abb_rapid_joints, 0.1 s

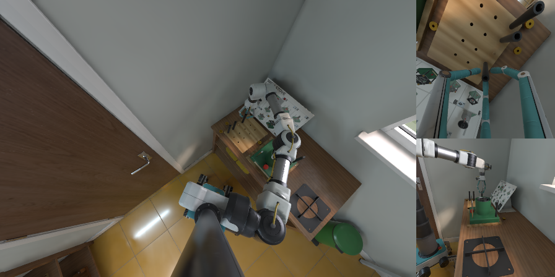R joints 80 9 -86 40 -98 84 147, 689 -16 126, 0 0 -100, 44 90 0, 28, tips 0 -20 199, 18 10 200, -18 10 200. Torso joints 438. Base. Camera 36 17 1137, 34 15 -93, 39 -92 0
MoveAbsJ [80.4,8.6,-86.3,39.8,-98.1,83.8,147.3], vmax, fine, tool0;
g_MoveTo 28.1;
Set_thumb [0.0,-20.3,199.3];
Set_index [17.9,10.2,199.6];
Set_middle [-17.7,10.3,199.6];
Set_torso [437.6];
Set_base [0.0,0.0,0.0];

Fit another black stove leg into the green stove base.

g_MoveTo 14.9;
Set_thumb [0.0,-15.4,199.3];
Set_index [12.4,7.3,199.6];
Set_middle [-12.3,7.4,199.6];
Set_base [-0.1,0.0,0.0];
